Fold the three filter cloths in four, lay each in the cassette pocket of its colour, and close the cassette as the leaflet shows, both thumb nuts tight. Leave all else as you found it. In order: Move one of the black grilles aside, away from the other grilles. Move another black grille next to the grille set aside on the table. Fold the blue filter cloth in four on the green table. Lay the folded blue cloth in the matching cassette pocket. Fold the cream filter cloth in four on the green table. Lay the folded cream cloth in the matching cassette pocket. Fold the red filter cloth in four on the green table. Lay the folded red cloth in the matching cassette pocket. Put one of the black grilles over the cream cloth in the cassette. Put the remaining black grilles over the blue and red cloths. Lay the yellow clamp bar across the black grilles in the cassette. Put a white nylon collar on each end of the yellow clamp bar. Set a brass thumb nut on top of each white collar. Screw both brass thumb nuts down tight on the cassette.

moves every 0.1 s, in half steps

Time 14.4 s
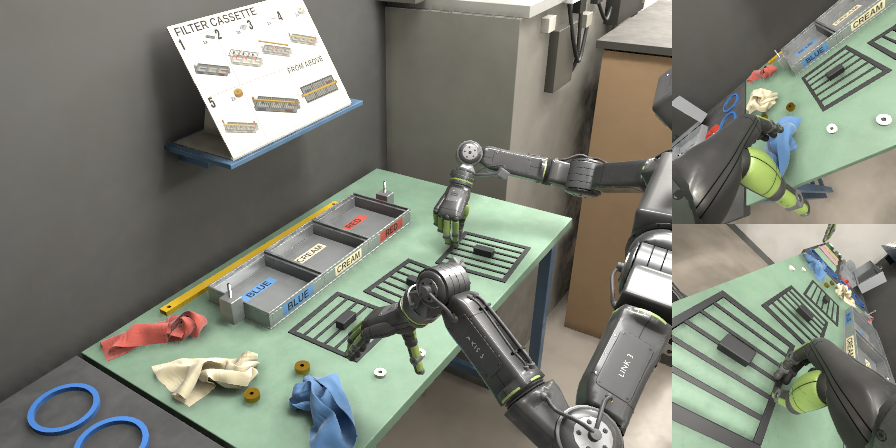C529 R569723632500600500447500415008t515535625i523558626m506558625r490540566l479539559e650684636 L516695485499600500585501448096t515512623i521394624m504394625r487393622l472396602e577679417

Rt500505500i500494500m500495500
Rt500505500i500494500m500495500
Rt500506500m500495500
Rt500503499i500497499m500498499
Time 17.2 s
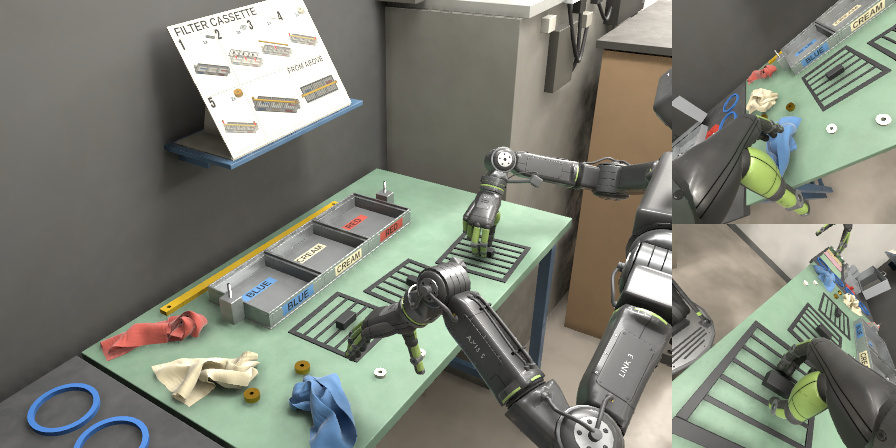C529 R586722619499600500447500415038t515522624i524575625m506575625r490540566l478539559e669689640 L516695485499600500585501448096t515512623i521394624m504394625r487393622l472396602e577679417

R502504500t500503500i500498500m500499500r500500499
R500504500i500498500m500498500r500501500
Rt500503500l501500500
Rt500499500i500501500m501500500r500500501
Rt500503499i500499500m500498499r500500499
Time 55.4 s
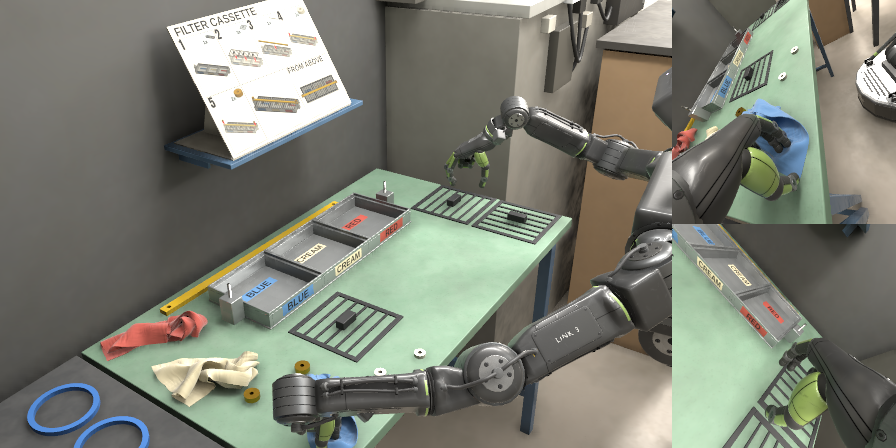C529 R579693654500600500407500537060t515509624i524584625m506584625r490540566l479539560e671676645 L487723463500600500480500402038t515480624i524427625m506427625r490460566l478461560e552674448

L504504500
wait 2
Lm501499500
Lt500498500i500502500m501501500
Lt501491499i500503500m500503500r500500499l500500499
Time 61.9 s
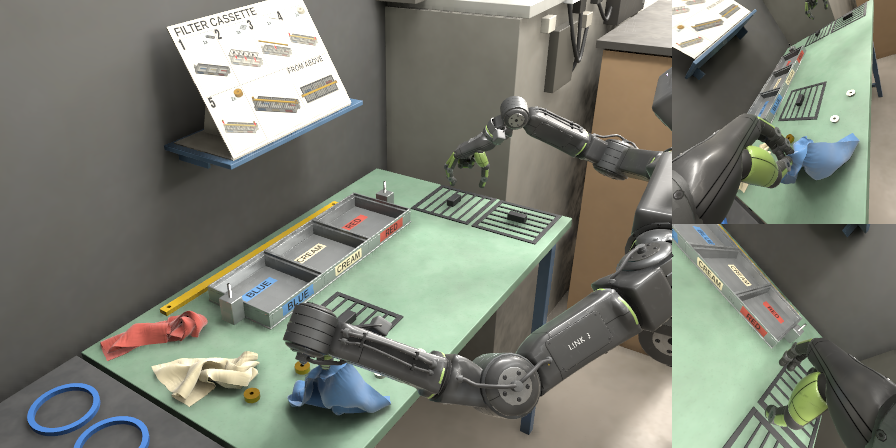C529 R579693654500600500407500537060t515509624i524584625m506584625r490540566l479539560e671676645 L488688476499599517506517402000t515455621i523443625m507445624r490457556l478458551e555672440

L503470508504494502500
L501446512506488502500
L501432514508486503500
L503432516510486503500
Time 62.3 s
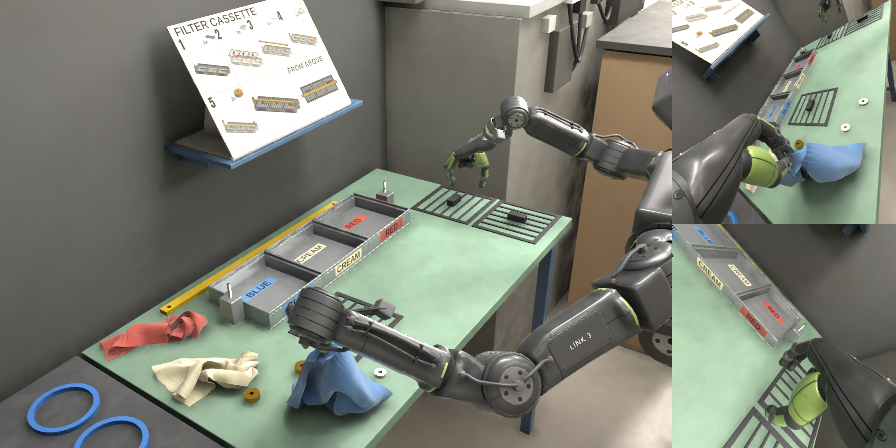C529 R579693654500600500407500537060t515509624i524584625m506584625r490540566l479539560e671676645 L488679478496598521513522403000t515455621i523444624m507445624r490457556l478458551e555671439

L503434516510486501500
L501434516508486501500
L501434516508486503500
L503434516510486503500
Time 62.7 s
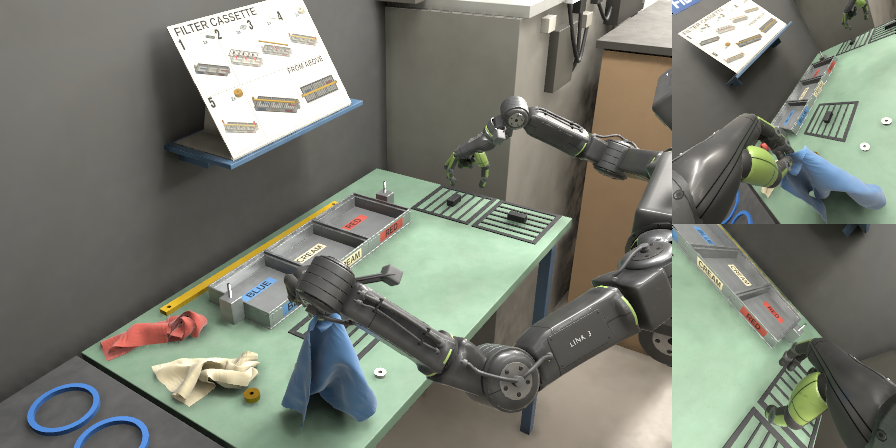C529 R579693654500600500407500537060t515509624i524584625m506584625r490540566l479539560e671676645 L488665482492596527523528407000t515455621i523444624m507445624r490457556l478458551e554668440

L503432516510486501500
L503434516510488501500
L507438516508490503500
L509442513508490503500
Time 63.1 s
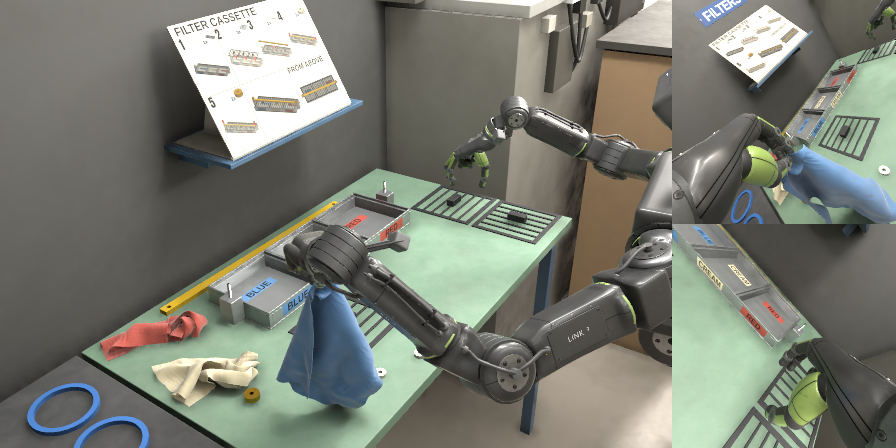C529 R579693654500600500407500537060t515509624i524584625m506584625r490540566l479539560e671676645 L488651485488594533531535411000t516455621i523444624m507445624r490457556l478458551e552664441

L511444513508492503500
L511446513506492504500
L511446513506492504500
L511444513506492504500
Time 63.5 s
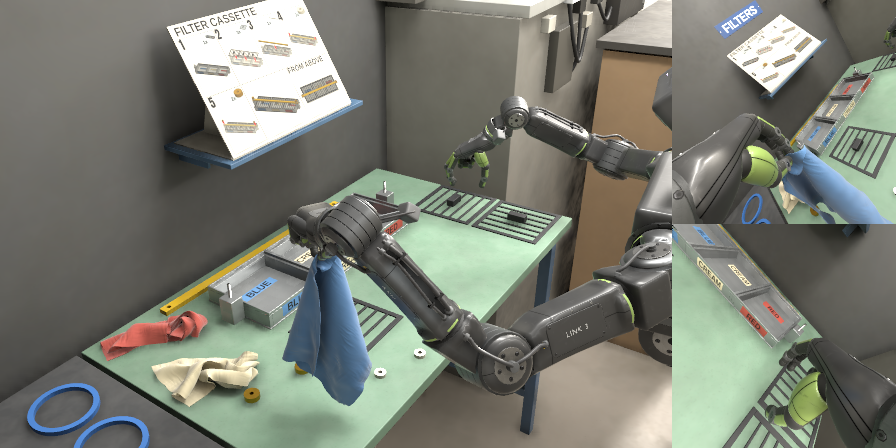C529 R579693654500600500407500537060t515509624i524584625m506584625r490540566l479539560e671676645 L490639488484591537535540416000t516455621i523444624m507445624r490457556l478458551e551661442

L511444511506492504500
L511444511508492503500
L513444513508494503500
L513444513506492506500
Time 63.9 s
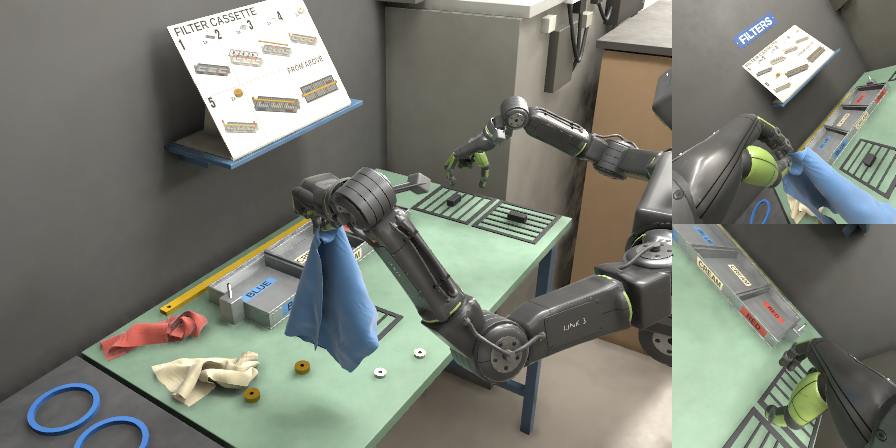C529 R579693654500600500407500537060t515509624i524584625m506584625r490540566l479539560e671676645 L491628491480589541539546420000t516455621i523444624m507445624r490457556l478458551e550657444

L511446513506492506500
L511448511508492503500
L507466508
hold
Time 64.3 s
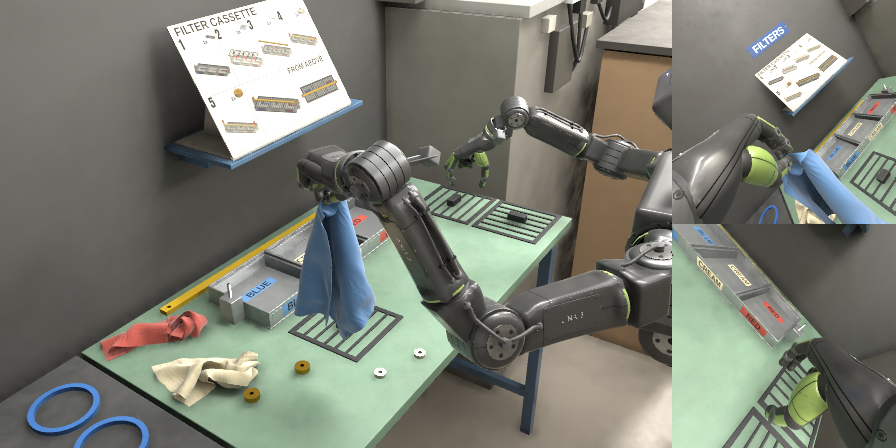C529 R579693655500600500407500537060t515509624i524584625m506584625r490540566l479539560e671676645 L493618493476586544542550424000t516455621i523444624m507445624r490457556l478458551e549653447

hold
hold
hold
hold
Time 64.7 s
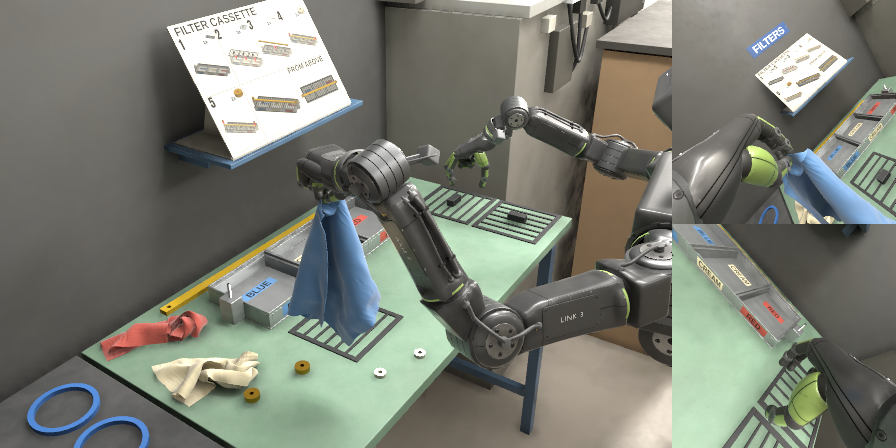C529 R579693654500600500407500537060t515509624i524584625m506584625r490540566l479539560e671676645 L493618493476586544542550424000t516455621i523444624m507445624r490457556l478458551e549653447

hold
L504498500
hold
hold
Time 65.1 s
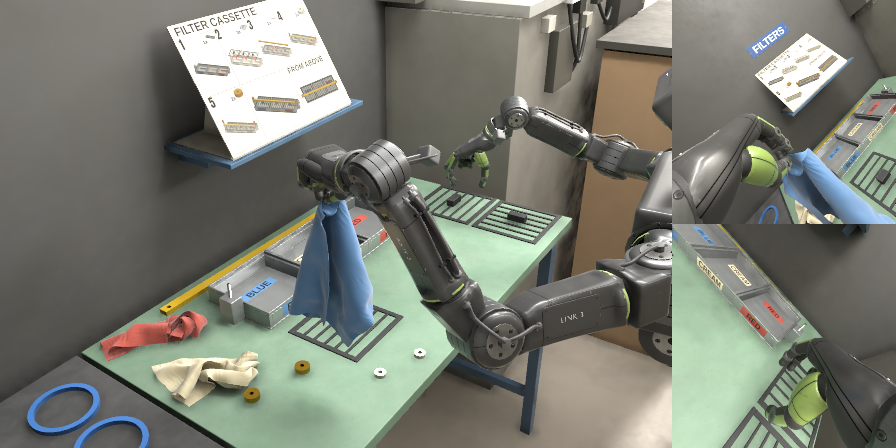C529 R579693654500600500407500537060t515509624i524584625m506584625r490540566l479539560e671676645 L493618493476586544542550424000t516455621i523444624m507445624r490457556l478458551e549653447

hold
hold
hold
hold
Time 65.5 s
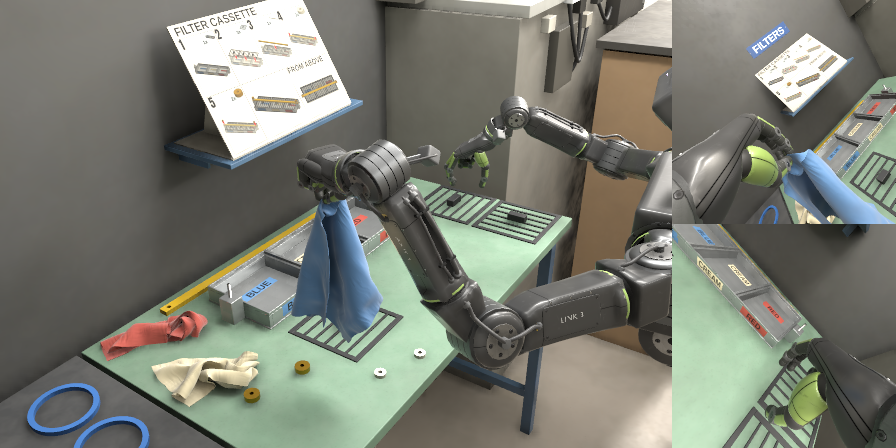C529 R579693654500600500407500537060t515509624i524584625m506584625r490540566l479539560e671676645 L493618493476586544542550424000t516455621i523444624m507445624r490457556l478458551e549653447

hold
hold
hold
hold
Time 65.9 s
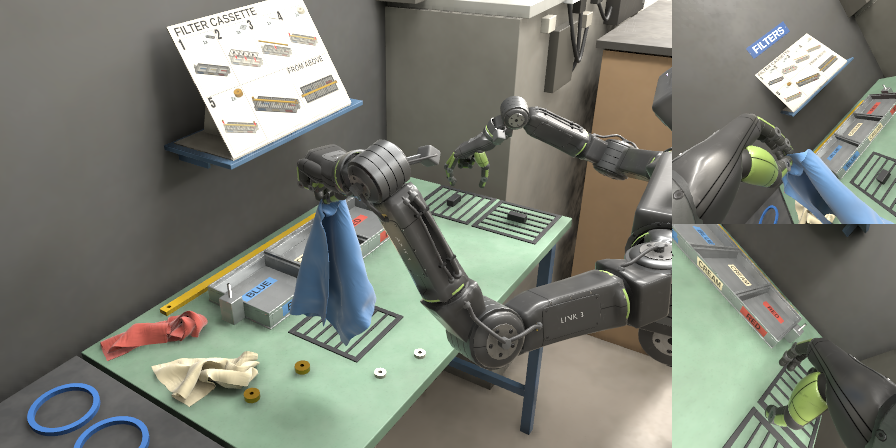C529 R579693654500600500407500537060t515509624i524584625m506584625r490540566l479539560e671676645 L493618493476586544542550424000t516455621i523444624m507445624r490457556l478458551e549653447

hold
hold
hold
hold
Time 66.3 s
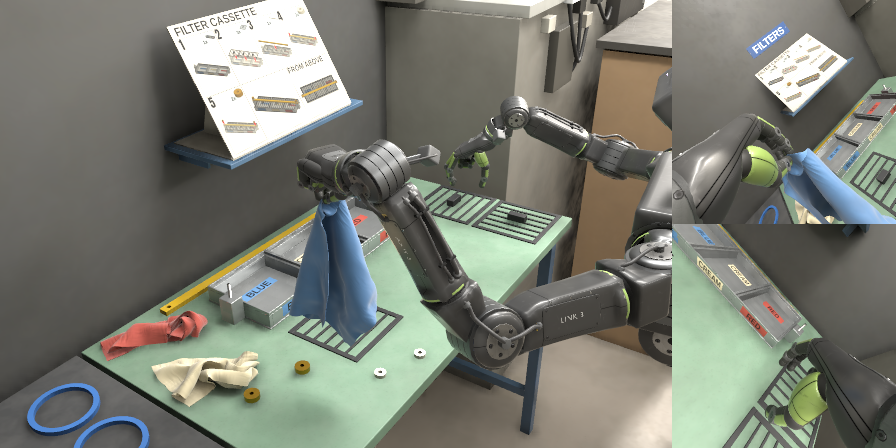C529 R579693654500600500407500537060t515509624i524584625m506584625r490540566l479539560e671676645 L493618493476586544542550424000t516455621i523444624m507445624r490457556l478458551e549653447

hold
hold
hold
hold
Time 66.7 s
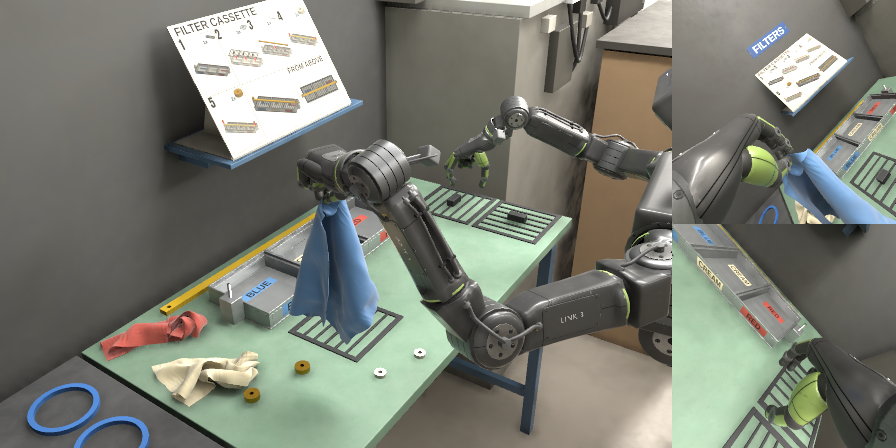C529 R579693654500600500407500537060t515509624i524584625m506584625r490540566l479539560e671676645 L493618493476586544542550424000t516455621i523444624m507445624r490457556l478458551e549653447

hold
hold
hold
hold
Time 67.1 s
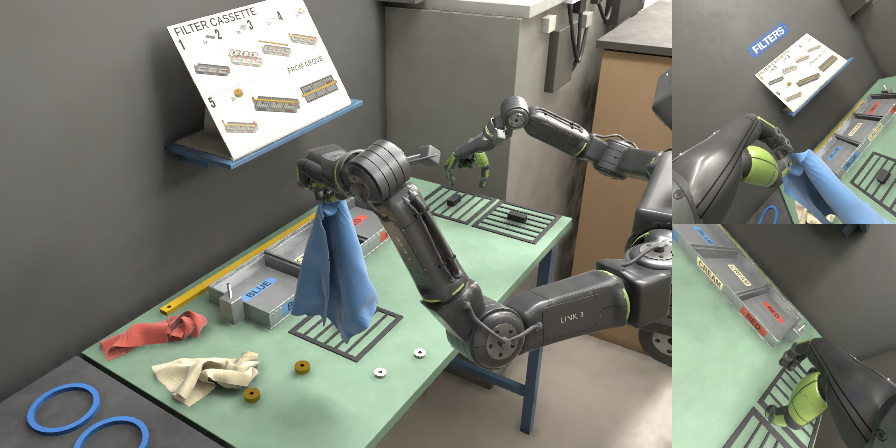C529 R579693654500600500407500537060t515509624i524584625m506584625r490540566l479539560e671676645 L493618493476586544542550424000t516455621i523444624m507445624r490457556l478458551e549653447

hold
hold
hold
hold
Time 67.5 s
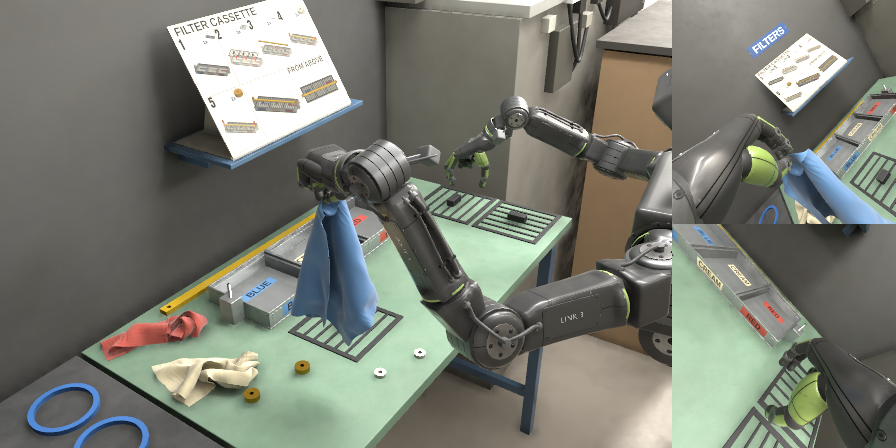C529 R579693654500600500407500537060t515509624i524584625m506584625r490540566l479539560e671676645 L493618493476586544542550424000t516455621i523444624m507445624r490457556l478458551e549653447

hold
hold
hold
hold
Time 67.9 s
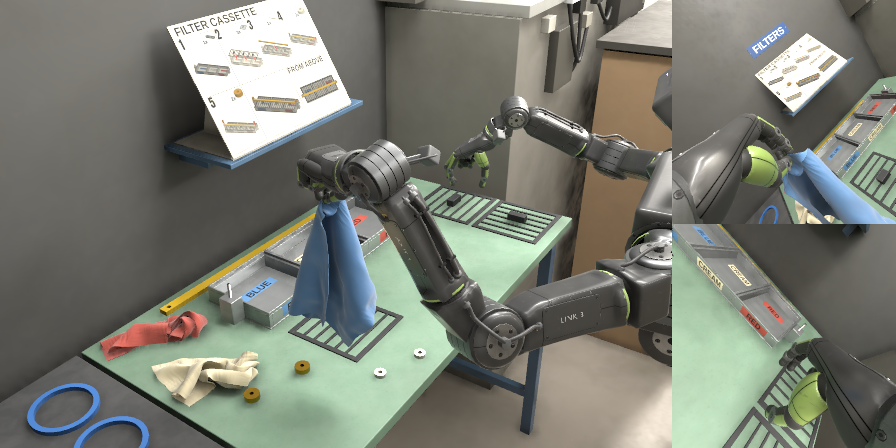C529 R579693654500600500407500537060t515509624i524584625m506584625r490540566l479539560e671676645 L493618493476586544542550424000t516455621i523444624m507445624r490457556l478458551e549653447

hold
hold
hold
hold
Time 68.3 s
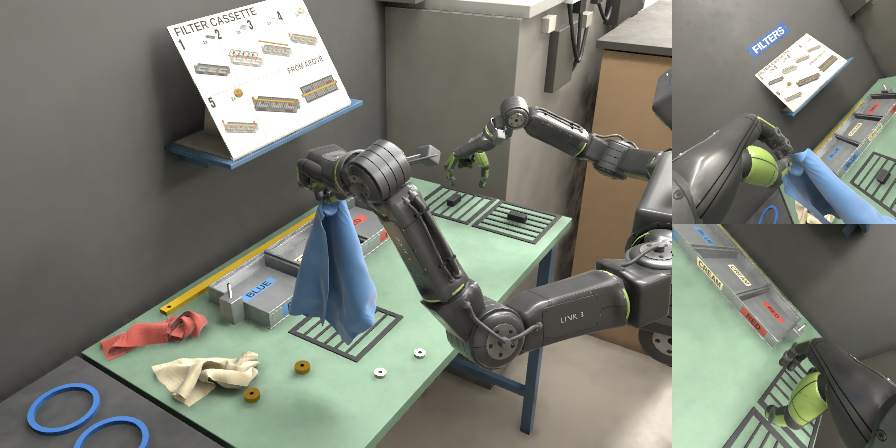C529 R579693654500600500407500537060t515509624i524584625m506584625r490540566l479539560e671676645 L493618493476586544542550424000t516455621i523444624m507445624r490457556l478458551e549653447

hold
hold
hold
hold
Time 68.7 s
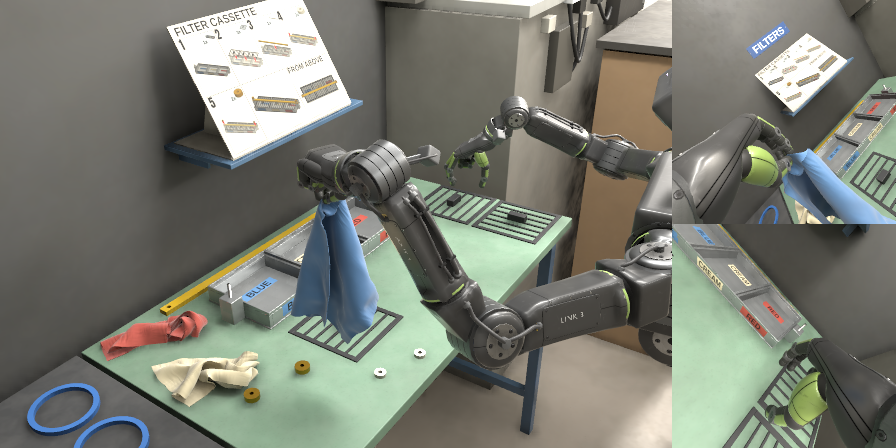C529 R579693654500600500407500537060t515509624i524584625m506584625r490540566l479539560e671676645 L493618493476586544542550424000t516455621i523444624m507445624r490457556l478458551e549653447

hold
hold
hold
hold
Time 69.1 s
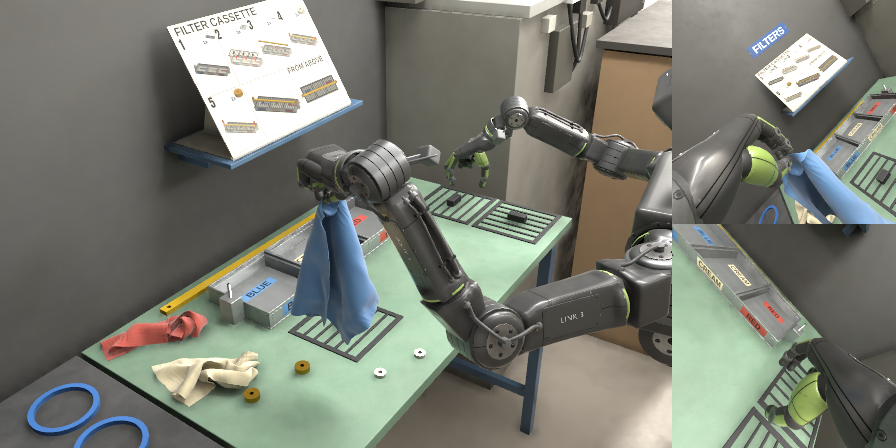C529 R579693654500600500407500537060t515509624i524584625m506584625r490540566l479539560e671676645 L493618493476586544542550424000t516455621i523444624m507445624r490457556l478458551e549653447

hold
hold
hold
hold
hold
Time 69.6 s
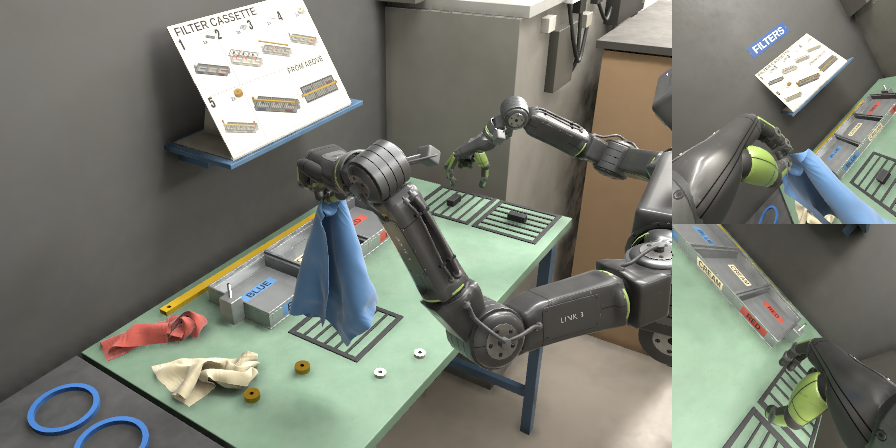C529 R579693654500600500407500537060t515509624i524584625m506584625r490540566l479539560e671676645 L493618493476586544542550424000t516455621i523444624m507445624r490457556l478458551e549653447

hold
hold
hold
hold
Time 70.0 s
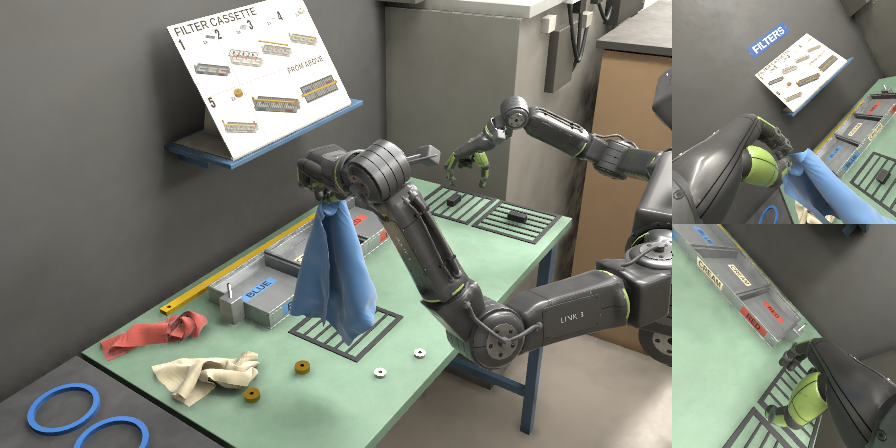C529 R579693654500600500407500537060t515509624i524584625m506584625r490540566l479539560e671676645 L493618493476586544542550424000t516455621i523444624m507445624r490457556l478458551e549653447

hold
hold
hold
R502498498494506504500 L513502517496510502500
R500496496489512509500t500501500 L524506532492520503500
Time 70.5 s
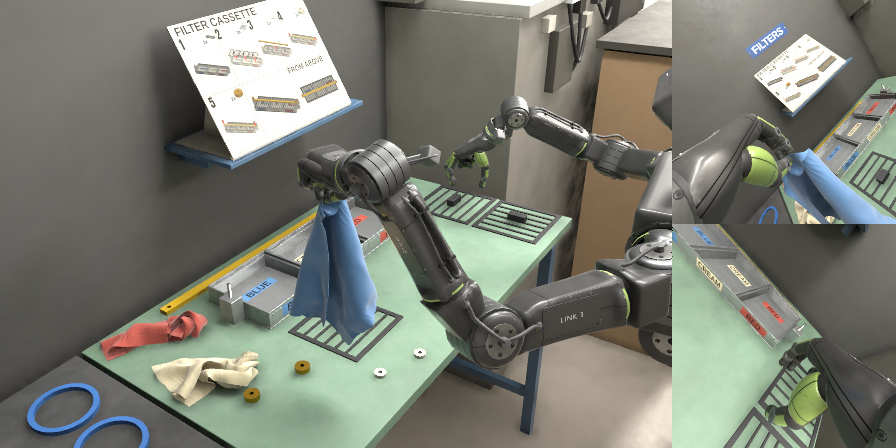C529 R579693654499600499407500537060t515509624i524584625m506584625r490540566l479539560e672677645 L493618493476587544541550424000t515455621i523444624m507445624r490457556l478458551e549653447

R500498494487514509500 L529508540490524503500
R500500494487512509500 L527508538490524503500
R500498494487512511500 L527508538490524505500
R500496494487514511500m500499500 L529508538490524505500
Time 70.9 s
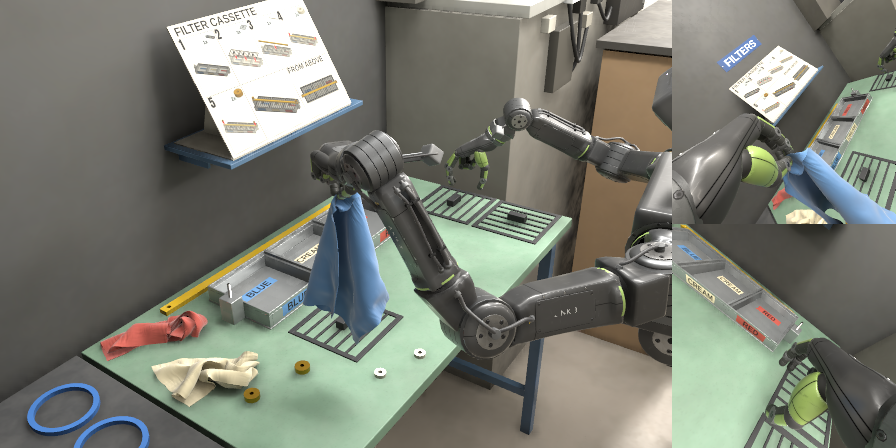C529 R578692653491599489412497547059t515510624i524584625m506584625r490540566l479539560e673679645 L499621503482589541523544413000t515455621i523444624m507445624r490457556l478458551e547652452

R499498492487514509500 L529508538490524503500
R499496492487514509500i500499500 L527508538492524503500e492492525
R499498492487512511500 L527508538492524503500e493490520
R500498494487512511500 L527508538490524503500e497490516
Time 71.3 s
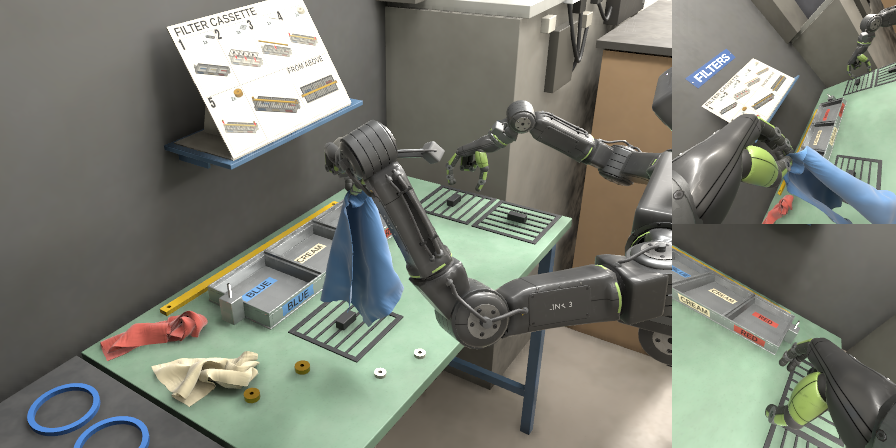C529 R577692651482596480417496556058t515510624i524583625m506583625r490540566l479539560e675680644 L505623511487592537506538408000t515455621i523444624m507445624r490457556l478458551e546651457

R500498494487514509500 L529508538490524503500e495492522
R498496494487514509500t500501500 L529508538492524503500e495490520
R499498492487514511500 L527510538492524503500e495484516
R499498492489512511500t500502500i500499500 L524508536490524503500e497482518
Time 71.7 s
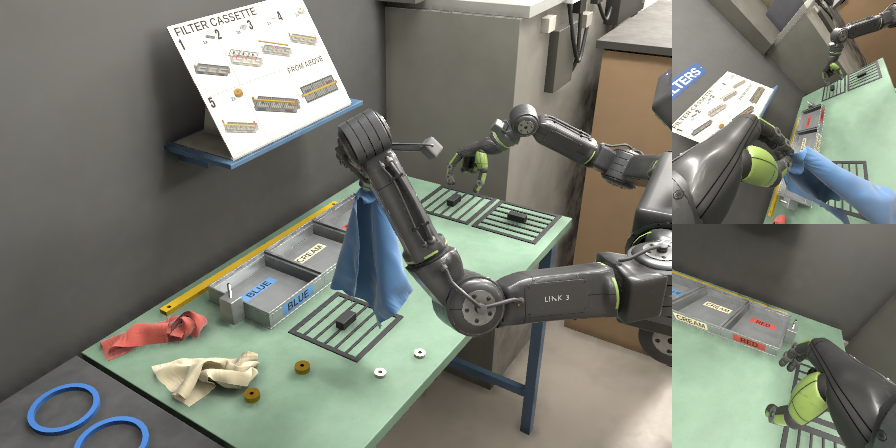C529 R576692649472592473424496565058t515510624i524583625m506583625r490540566l479539560e677683643 L511626520491594532488531406000t515455621i523444624m507445624r490457556l478458551e545649461

R500496494489512509500t500501500m500499500 L529506538490524505500e497486522
R499498492487514509500 L529510538492524505500e495486522
R499500492487514511500 L527510538492524503500e497486522
R499498492487514511500t500501500 L527508538490524503500e498480526
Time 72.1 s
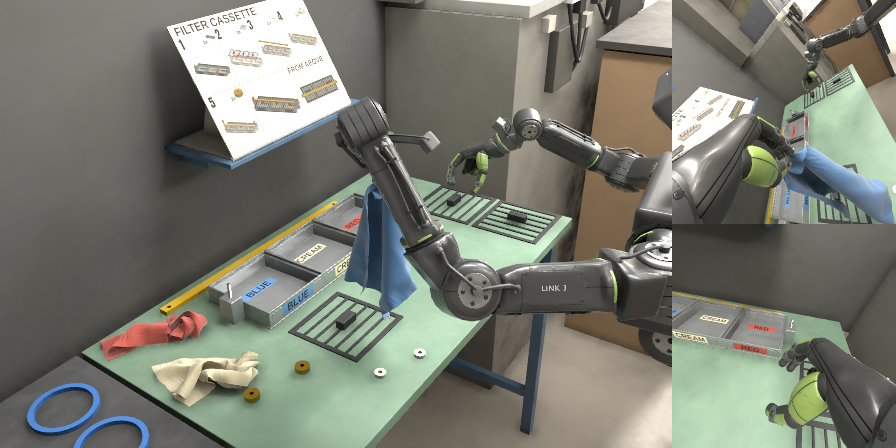C529 R575692648463587468431497573056t515511624i524582625m506583625r490540566l479539560e679685642 L516628528494596527470524408000t515455621i523444624m507445624r490457556l478458551e544646465

R499498492487514509500 L529508538490524503500e498480528
R497498492487512509500 L526508536492522503500e500486526
R497500488489504509500 L526508534494522506500e499488522
R495502484491496509500t500501500 L524508530497522508500e499492522
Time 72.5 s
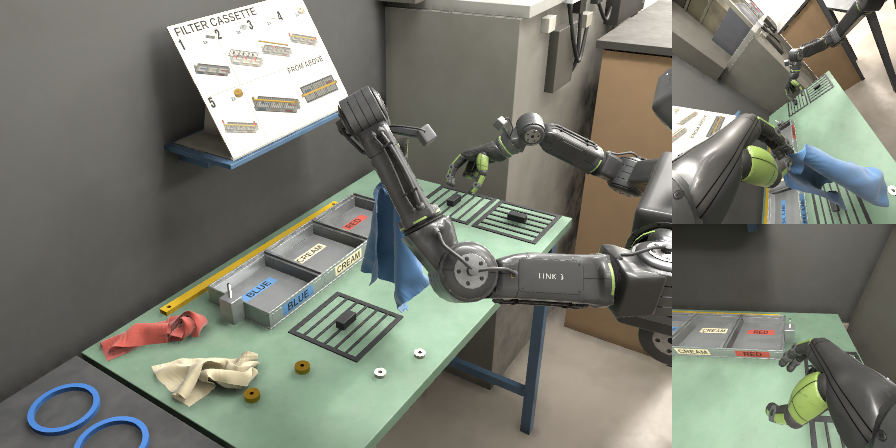C529 R574692646454581463437501578055t515512624i524582625m506582625r490540566l479539560e681687641 L522631536495597522454517413000t515455621i523444624m507445624r490457556l478458551e544642470

R495500484493492509500i500499500m500499500 L524508530499522508500
R495502486492492507500 L524508530499520508500
R495502484490492507500 L526508530499520508500e499492520
R495502484491492509500t500501500 L524508528497520508500e501484516
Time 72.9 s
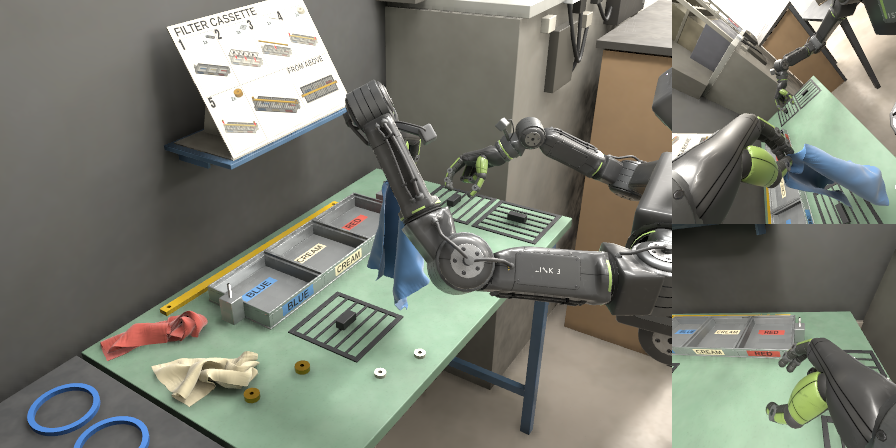C529 R573692642453576455433502574054t515513624i524581625m506582625r490540566l479539560e681690640 L527633543492597521440512421000t515455621i523444624m507445624r490457556l478458551e544641475

R495500484493492509500t500500501 L524506528499522508500
R495502484493494509500 L524506528498522506500
R493502484490494507500 L524508528498520506500
R493502484490492507500t500501500 L524508528499520508500e502492526
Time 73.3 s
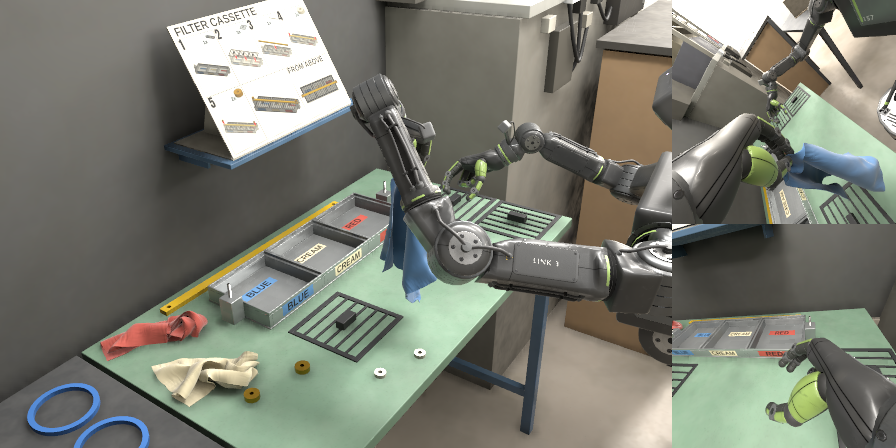C529 R571693639451570448429502570054t515512625i524581625m506582625r490540566l479539560e682692639 L532635550490597521428507431000t515455621i523444624m507445624r490457556l478458551e545640481

R495502484493492509500i500499500m500499500 L524510528497520508500e504490524
R495502484493492509500 L524508528499520508500e504492526
R495502484491492509500 L526506530499522508500e506488528
R495502484491492509500 L524506528499522508500e506484526
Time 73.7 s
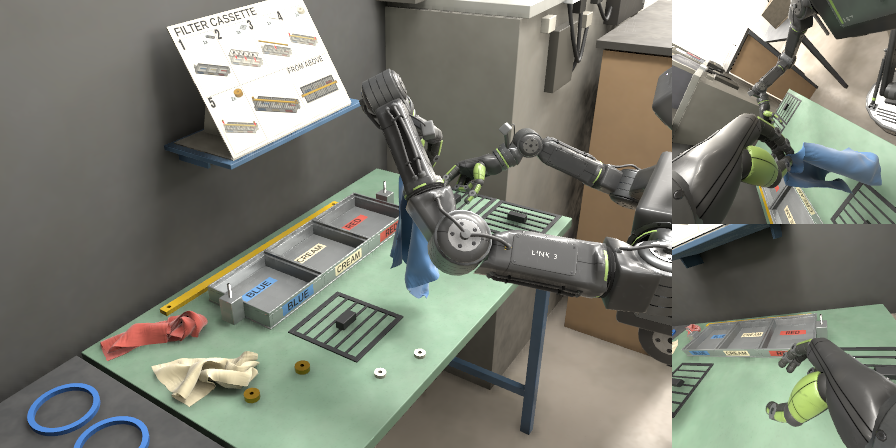C529 R569694636450563440424502565052t515513625i524581625m506581625r490540566l479539560e682695637 L537637557487597521417501444000t515455621i523444624m507445624r490457556l478458551e545638486

R495502484492494507500 L524508528499520508500e506486526
R493502482492494507500 L524508528499520508500
R493504482491492509500i500499500m500499500 L524508528497520508500
R493502484491492509500 L524506528497522508500
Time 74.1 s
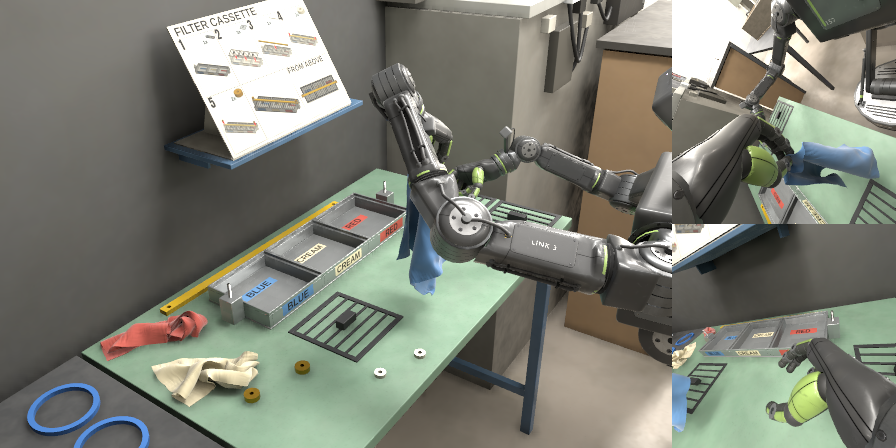C529 R568694633450557435421502562052t515513625i524581625m506581625r490540566l479539560e681698636 L541639563484596521411495455000t515455621i523444624m507445624r490457556l478458551e547636492

R493502484492492507500 L524508528499522508500e510488531
R493500484492492507500t500501500 L524508528499520508500e512484523
R495500482491492509500 L524506526499520508500e512486529
R495502480491494509500 L524506526499522508500e512492537
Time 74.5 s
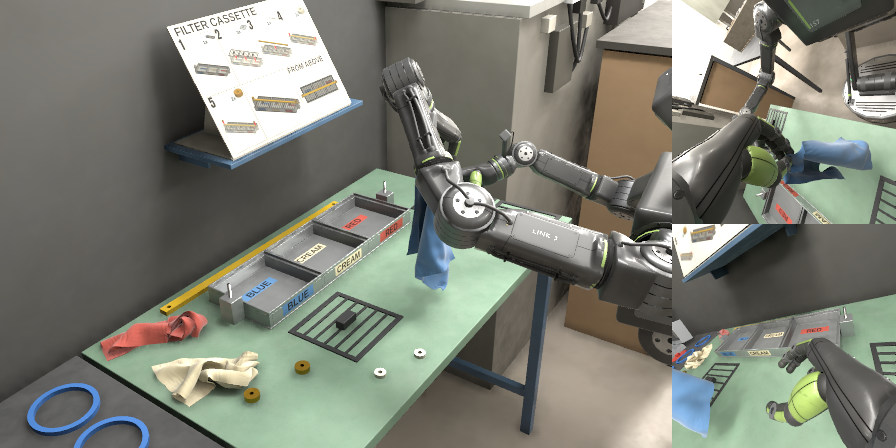C529 R566695629451548427417501556051t515514625i524580625m506580625r490540566l479539560e679700633 L546641570482596522405488472000t515455621i523444624m507445624r490457556l478458551e549633499

R493504482492494507500 L524508526499522508500e513492539
R493502484492492507500 L522508527498518506500e514488531
L513504515498512504500e511490519
hold
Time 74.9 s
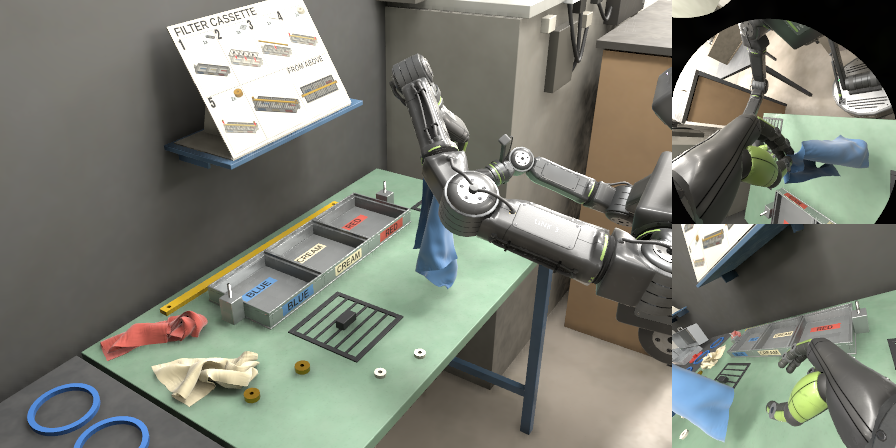C529 R565696627453542423415501552051t515514625i524580625m506580625r490540566l479539560e677703631 L550643576480595523403483485000t515455621i523444624m507445624r490457556l478458551e552631505

hold
hold
R500498496500500502500
hold
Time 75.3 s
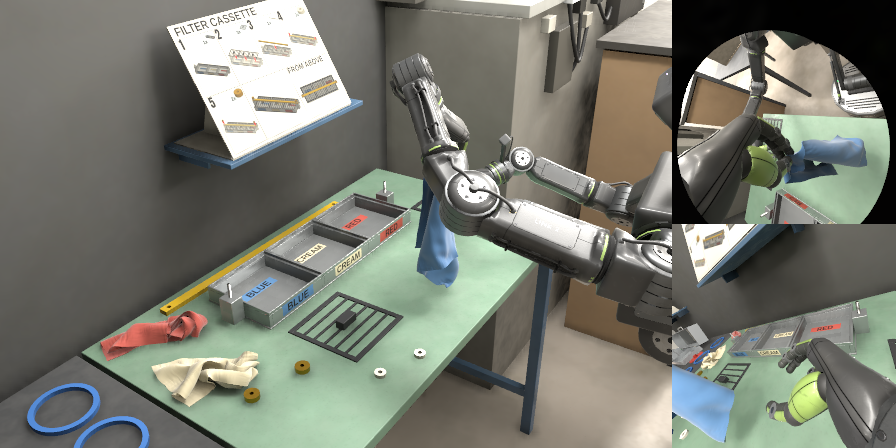C529 R565695626453542423415500552051t515514625i524580625m506580625r490540566l479539560e677703631 L550643576480595523403483485000t515455621i523444624m507445624r490457556l478458551e552631505

L502500496
hold
L500498494
hold
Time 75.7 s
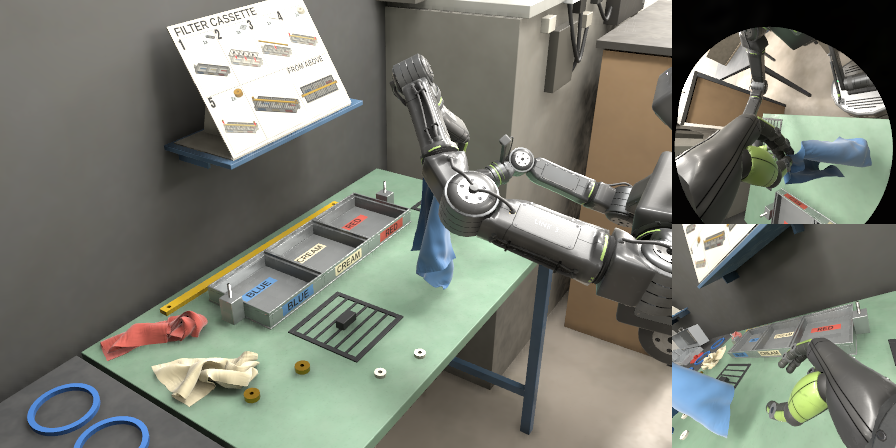C529 R565695626452542423415500552051t515514625i524580625m506580625r490540566l479539560e677703631 L550643576480595523403483485000t515455621i523444624m507445624r490457556l478458551e552631504

hold
hold
hold
hold
